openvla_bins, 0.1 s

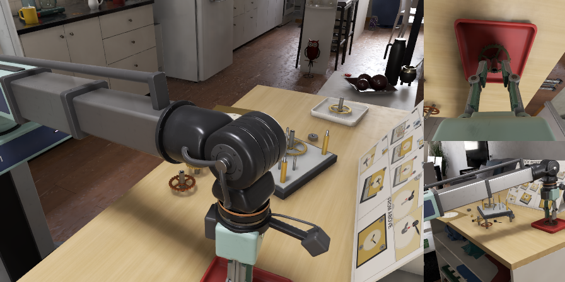R 41 207 509, 1 87 49, -33 47 -82, 27. Base. Camera 489, -1 -87 -50

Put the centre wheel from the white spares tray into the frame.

129 120 126 128 128 128 72 128 128 128
